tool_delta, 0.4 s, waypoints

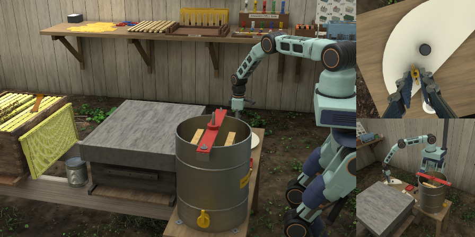R 307 952 2037, 0 100 -1, -27 -1 -96, 17. Base. Camera 1000, -1 40 92, 100 2 0

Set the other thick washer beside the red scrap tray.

R499524423 B500500500
